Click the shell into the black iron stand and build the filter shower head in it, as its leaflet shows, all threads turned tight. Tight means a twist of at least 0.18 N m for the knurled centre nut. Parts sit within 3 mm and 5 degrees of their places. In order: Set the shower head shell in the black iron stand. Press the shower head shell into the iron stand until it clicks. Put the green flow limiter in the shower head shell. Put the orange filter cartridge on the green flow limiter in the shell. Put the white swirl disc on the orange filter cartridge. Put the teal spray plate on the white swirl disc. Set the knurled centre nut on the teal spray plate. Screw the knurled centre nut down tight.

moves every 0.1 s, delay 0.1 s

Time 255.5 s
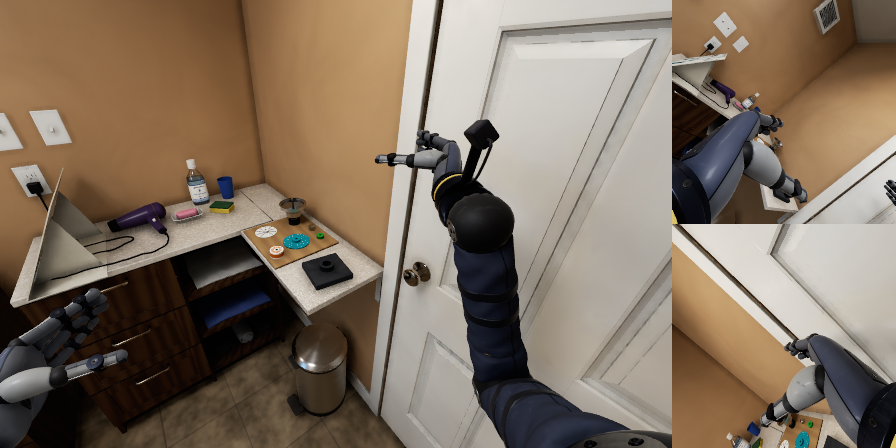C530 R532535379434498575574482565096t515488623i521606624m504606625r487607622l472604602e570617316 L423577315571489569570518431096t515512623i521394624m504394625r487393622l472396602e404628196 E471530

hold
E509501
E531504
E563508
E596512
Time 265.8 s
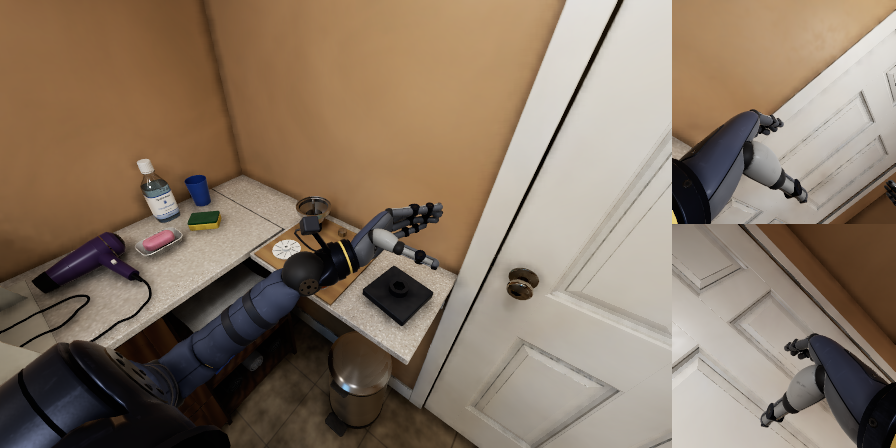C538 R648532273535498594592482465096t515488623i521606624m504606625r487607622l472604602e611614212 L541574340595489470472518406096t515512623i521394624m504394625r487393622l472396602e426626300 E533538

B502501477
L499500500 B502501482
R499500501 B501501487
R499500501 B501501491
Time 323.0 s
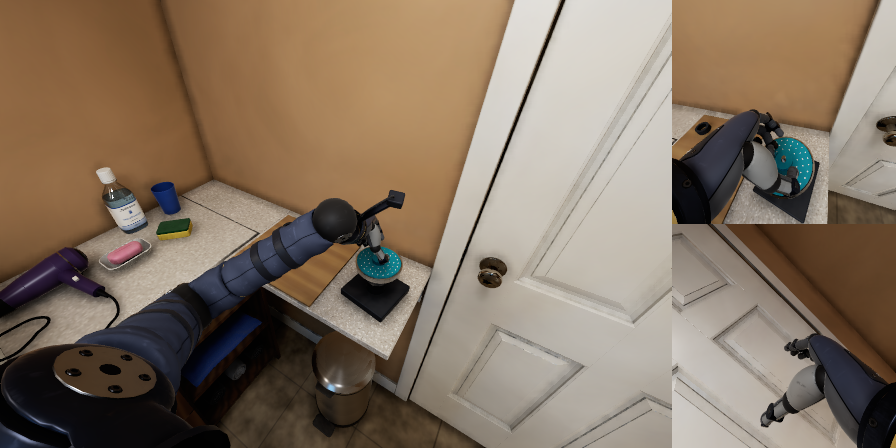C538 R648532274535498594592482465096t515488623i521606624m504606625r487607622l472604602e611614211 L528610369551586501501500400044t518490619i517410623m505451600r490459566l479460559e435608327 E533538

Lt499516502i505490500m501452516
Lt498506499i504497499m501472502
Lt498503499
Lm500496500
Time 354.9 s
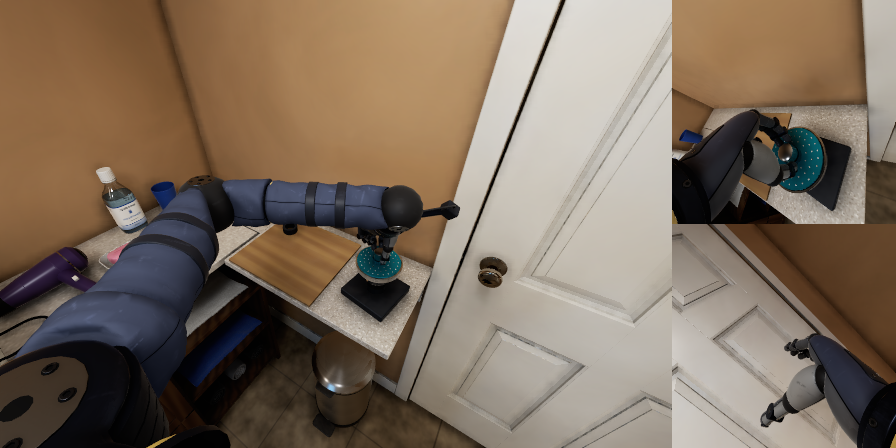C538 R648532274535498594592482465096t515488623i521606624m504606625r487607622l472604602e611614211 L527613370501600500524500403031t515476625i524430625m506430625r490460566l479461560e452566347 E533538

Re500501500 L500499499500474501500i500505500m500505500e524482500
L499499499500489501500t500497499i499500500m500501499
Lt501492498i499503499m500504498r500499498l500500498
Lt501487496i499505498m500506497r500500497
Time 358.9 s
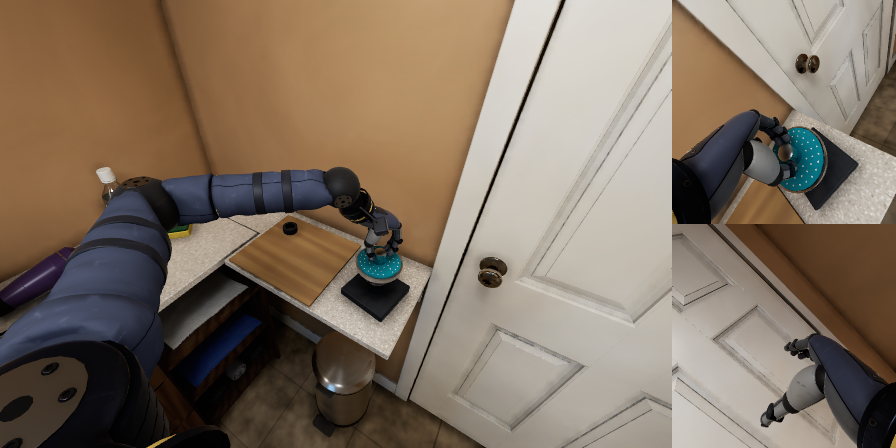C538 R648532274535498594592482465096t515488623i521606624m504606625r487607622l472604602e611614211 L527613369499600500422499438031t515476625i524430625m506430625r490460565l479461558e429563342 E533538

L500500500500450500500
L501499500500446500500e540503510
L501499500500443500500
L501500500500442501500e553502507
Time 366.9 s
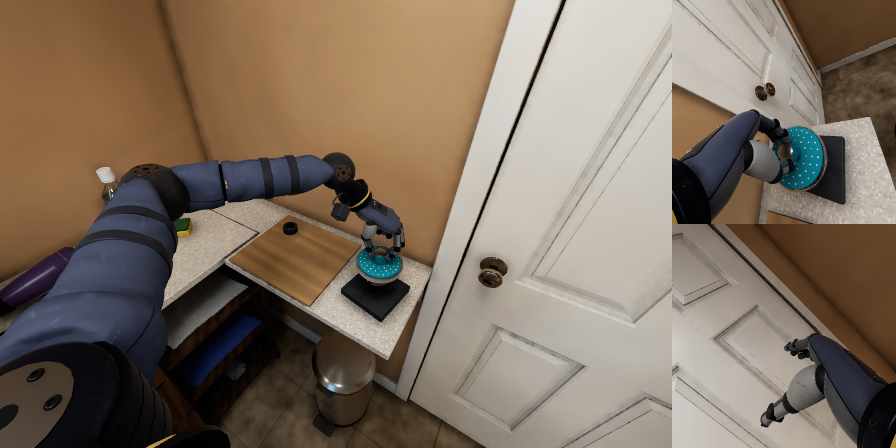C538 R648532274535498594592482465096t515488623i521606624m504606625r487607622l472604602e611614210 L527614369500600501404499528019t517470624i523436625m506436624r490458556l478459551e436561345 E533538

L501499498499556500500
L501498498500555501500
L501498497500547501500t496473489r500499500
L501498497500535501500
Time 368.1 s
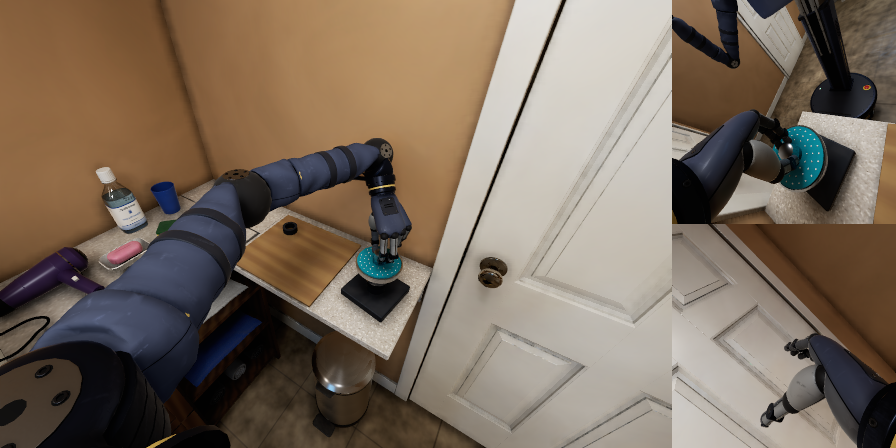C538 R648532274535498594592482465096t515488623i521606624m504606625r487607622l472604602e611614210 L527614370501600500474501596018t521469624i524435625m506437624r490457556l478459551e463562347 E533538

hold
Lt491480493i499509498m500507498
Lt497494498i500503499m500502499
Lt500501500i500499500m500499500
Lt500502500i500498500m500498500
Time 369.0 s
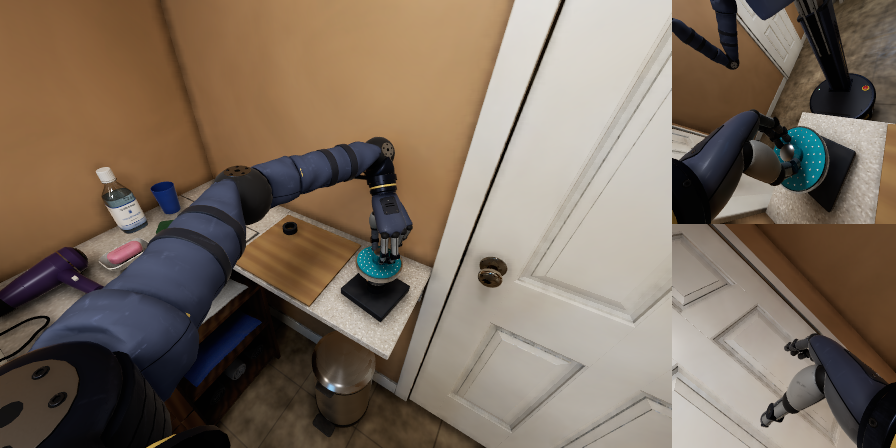C538 R648532274535498594592482465096t515488623i521606624m504606625r487607622l472604602e611614211 L527613369501600500475500597031t520476624i524429625m505431625r490457557l478459551e463561347 E533538

Lt495503500m501497500r500504505l500501504
Li500499500r500502505l500500502
Lr500499503l501500502
Lr500499503
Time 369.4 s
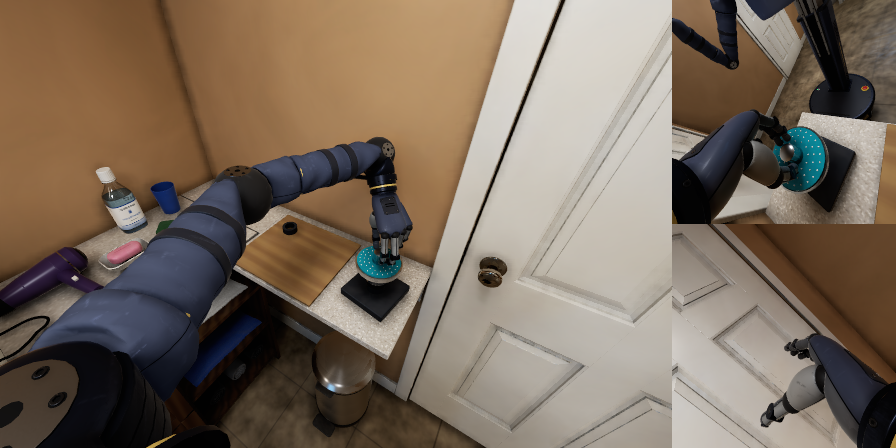C538 R648532274535498594592482465096t515488623i521606624m504606625r487607622l472604602e611614210 L527613369500600500475500597036t515479624i524428625m506428625r490460563l478461556e464561347 E533538

Lr500500502l500500502
Ll500500502
Lr500501501
hold
Lr500500501l501500501
L499497500t500502500i500498500m500498500
L499486500
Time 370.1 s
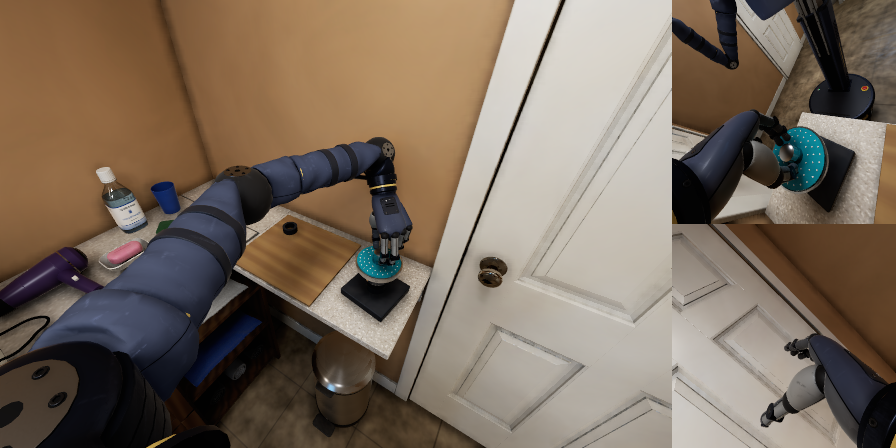C538 R648532274535498594592482465096t515488623i521606624m504606625r487607622l472604602e611614211 L527613369500600500475500597036t515479624i524428625m506428625r490460566l479461559e463561347 E533538

L496475498500499500500t500505500i500494500m500494500
L481471494500494500500t500510500i500489500m500489500
L464473489500488500500
L452478487500484500500
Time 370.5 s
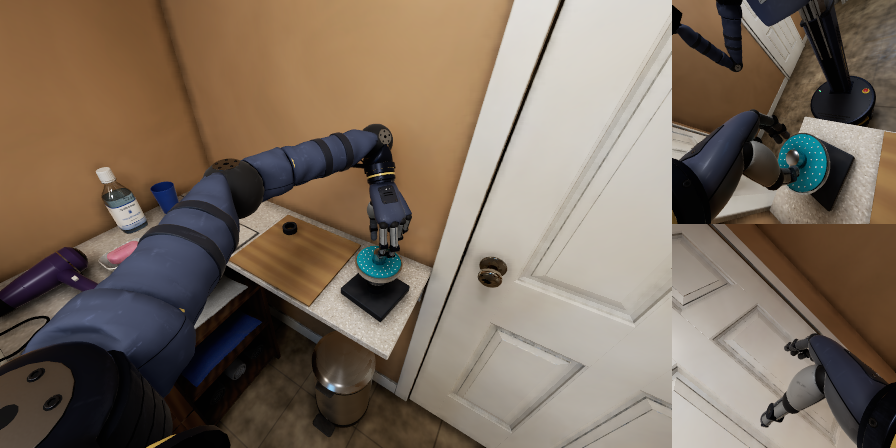C538 R648532274535498594592483465096t515488623i521606624m504606625r487607622l472604602e610614211 L521603368500600500469500595052t515486624i524419625m507419625r490460566l479461559e450557347 E533538

L448483486500482500500t500503500e431492487
L449486485499482500500
L454487485499483500500
L464490489499487500500
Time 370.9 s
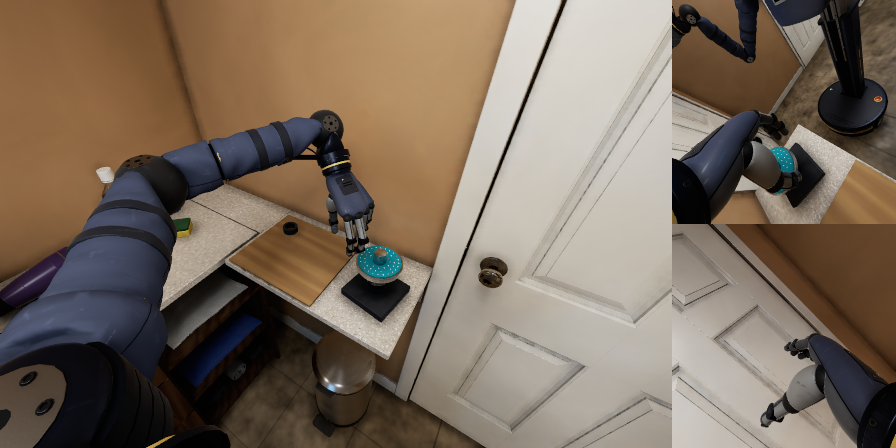C538 R648532274535498594592482465096t515488623i521606624m504606625r487607622l472604602e611614210 L500596361500600501445499584060t515491624i524416625m507416625r490460566l479461559e423555340 E533538

L476493493499492500500
L489497497
L497499500
hold
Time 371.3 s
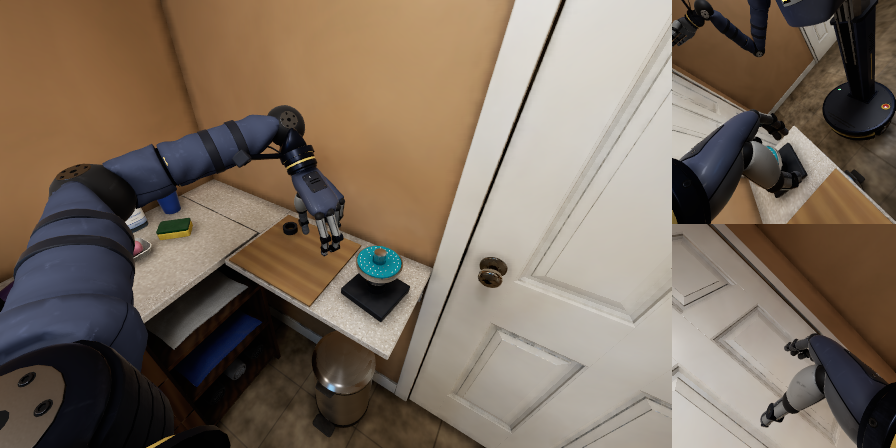C538 R648532274535498594592482465096t515488623i521606624m504606625r487607622l472604602e611614211 L491593359500600500437500577060t515491624i524416625m507416625r490460566l479461559e415555336 E533538

hold
hold
L500500500500499500500
hold
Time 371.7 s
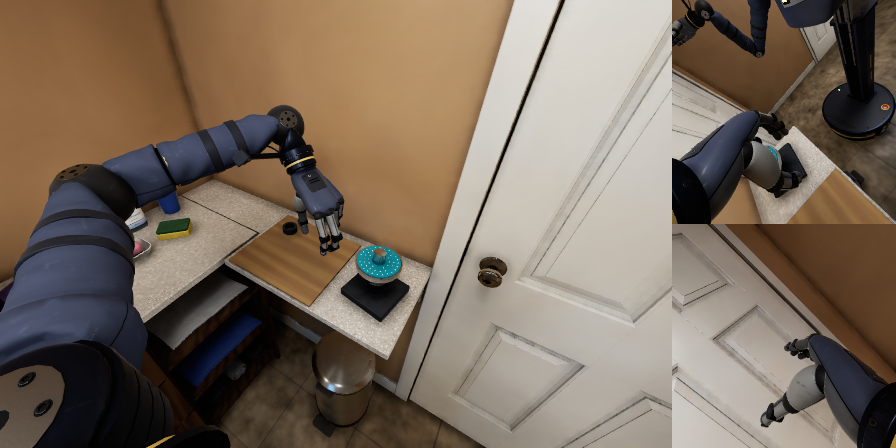C538 R648532274535498594592482465096t515488623i521606624m504606625r487607622l472604602e611614211 L491593359500600500437500577060t515491624i524416625m507416625r490460566l479461559e415555336 E533538

hold
hold
hold
hold
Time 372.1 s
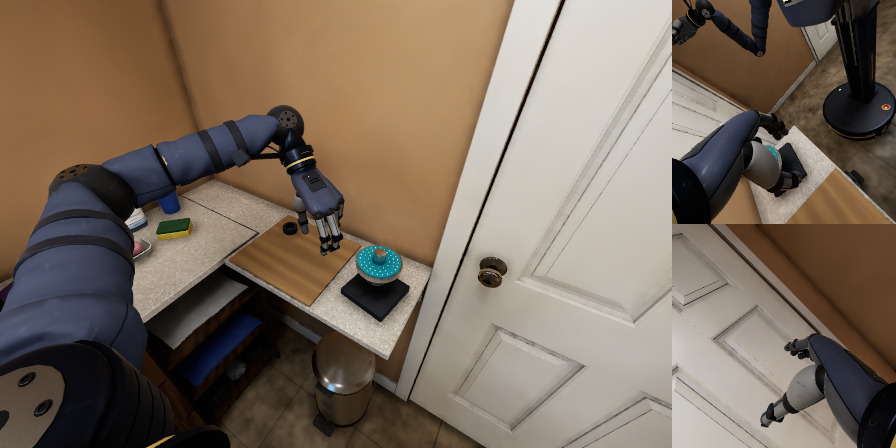C538 R648532274535498594592482465096t515488623i521606624m504606625r487607622l472604602e611614210 L491593359500600500436500577060t515491624i524416625m507416625r490460566l479461559e415555336 E533538

hold
hold
hold
hold
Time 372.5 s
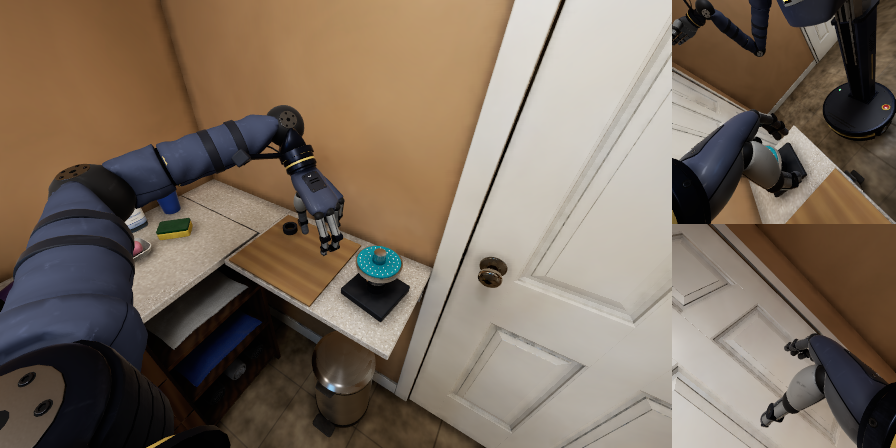C538 R648532274535498594592482465096t515488623i521606624m504606625r487607622l472604602e611614210 L491593359500600500436500577060t515491624i524416625m507416625r490460566l479461559e415555336 E533538

done
